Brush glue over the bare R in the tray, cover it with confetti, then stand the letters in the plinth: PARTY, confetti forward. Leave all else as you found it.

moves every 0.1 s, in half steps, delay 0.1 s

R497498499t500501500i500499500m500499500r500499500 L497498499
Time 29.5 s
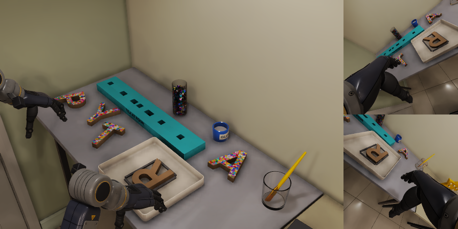C536 R474697410500600500571500570096t515488623i521606624m504606625r487607622l472604602e439698337 L401677480500600500429500430096t515512623i521394624m504394625r487393622l472396602e375674405

R499498503503504501500t500509501i500491501m500491500r500491500l500493504 L492498508
R504496509509510501500t500511501i500487501m500488500r500488500l500491505 L484498520
R509492516515518500500t500515501i500486501m500488500r500488500l501491504 L471500540
R510490520517524499500t500513500i500488500m500488500r500488500l501490504 L457498559
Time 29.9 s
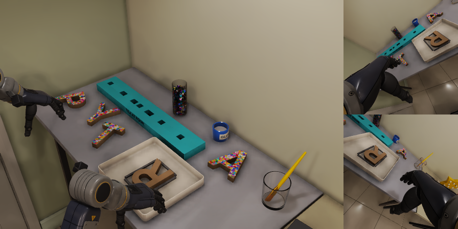C536 R475696411499600507577496564080t515499624i521593625m504595625r488595622l472596607e438700338 L398677484499600500429500430096t515512623i521394624m504394625r487393622l472396602e376673409

R511492521520526501500t500513500i500488500m500488500r500488500l500492503 L446496574
R512492523522528500500t500513500i500489500m500488500r500488500l500487502 L443496582e520472574
R514490522522528500500t500513500i500488500m500488500r500488500l500487501 L441496583e516468576
R513490521522528502500t500510500i500494500m500488500r500489500l500489500 L441496583
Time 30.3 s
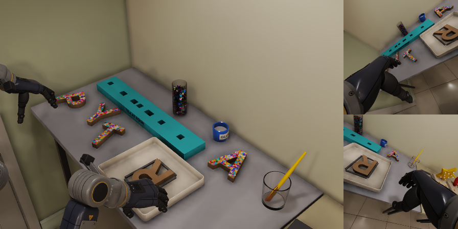C536 R479695417502598522588488546050t515515624i521579626m504581625r488581622l473581610e437703341 L387676501500600500429500430096t515512623i521394624m504394625r487393622l472396602e381667425

R513492521522528502500t501509499i500495499m500497499r500494500l500495499 L442496580
R514492522522526500500t500499500i500497500m500497500r500497500l500499500 L447498576
R512494523520526501500t500503500i500496500m500498500r500498500l500498500 L458498561
R511492521522528500500t501516496i500490498m500493499 L469498541e495484541
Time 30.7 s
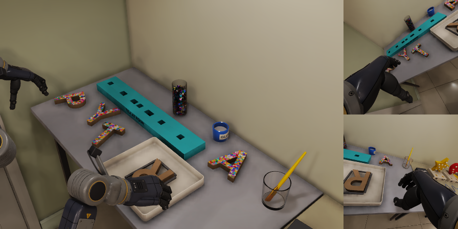C536 R482693423507593537596483524039t515520624i521573625m504575625r488574622l472577609e435706345 L376676518500600499429499430096t515512623i521394624m504394625r487393622l472396602e380662442

R511492521522528500500t500501500i500499500m500498500 L481498521
R513492521522528500500
R513494521522528502500t499491502e500506522 L498498501
R512492523522528502500e500504522
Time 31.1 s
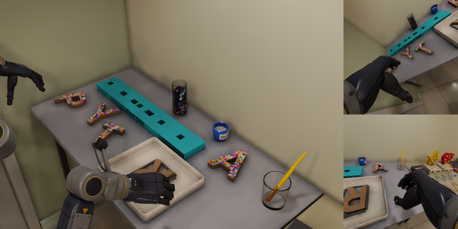C536 R486692428516585550598482499034t515523624i521572625m504572625r488573622l472575609e433709350 L374676521500600500429500430096t515512623i521394624m504394625r487393622l472396602e380661445

R511492526520526501500
R512492523520526501500
R511492521522528500500
R512492523522528500500
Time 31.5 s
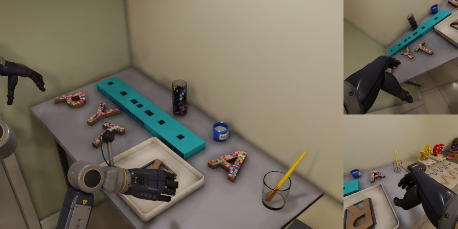C536 R489689434526577558596485476036t515521624i521572625m504573625r488573622l472575610e432710356 L374676521500600500429500430096t515512623i521394624m504394625r487393622l472396602e380661445

R510494524522528502500
R510494524522528502500 L497500499
R512494523520528501500
R512492523520528501500
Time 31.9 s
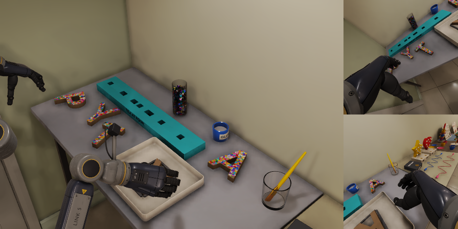C536 R493688439539567563589492454036t515521624i521572625m504573625r488573622l472575609e432709364 L374676521500600500429500430096t515512623i521394624m504394625r487393622l472396602e380661445

R510492524522528500500
R511492526522526500500e505488533
R509494522520524501500
R507494517515520500500
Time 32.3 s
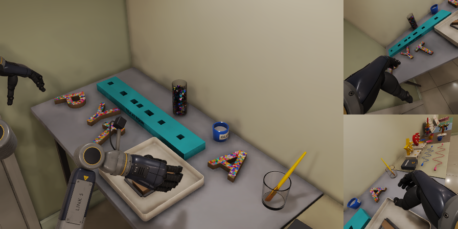C536 R496687445551557564578501437036t515521624i521572625m504573625r488573622l472575609e432707371 L374676521500600500429500430096t515512623i521394624m504394625r487393622l472396602e380661445

R504494509509512501500
R502496504504504500500
hold
R497500499
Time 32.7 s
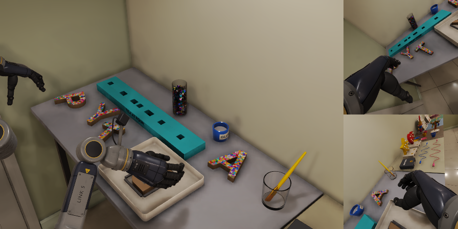C536 R497686446555554564574504433036t515521624i521572625m504573625r488573622l472575609e432706374 L374676521500600500429500430096t515512623i521394624m504394625r487393622l472396602e380661445

hold
hold
hold
R495498498 L497498499
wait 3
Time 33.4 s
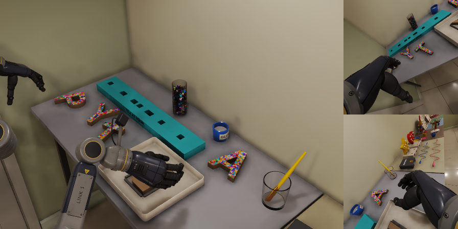C536 R497686446555555564574504433036t515521624i521572625m504573625r488573622l472575610e432707374 L374676521500600500429500430096t515512623i521394624m504394625r487393622l472396602e380661445

B502498500
B508492499
L499500498 B517485499
B526478499
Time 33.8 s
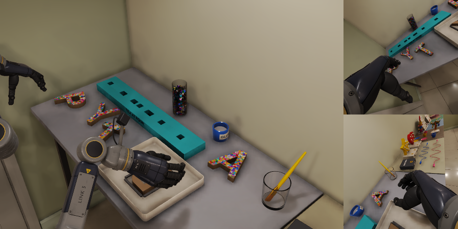C536 R500685446555554564574504433036t515521624i521572625m504573625r488573622l472575609e437707374 L377675521500600500429500430096t515512623i521394624m504394625r487393622l472396602e385661445

B533471498
B538465497
B542461497
B545459497
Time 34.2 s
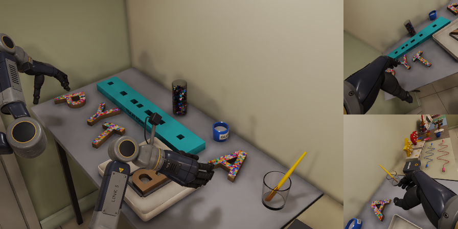C536 R524686446555555563574504432036t515521624i521572625m504573625r488573622l472575609e459707374 L402676522500600500428500430096t515512623i521394624m504394625r487393622l472396602e408661446

B548458497
B548457497
B547458497
B544460497
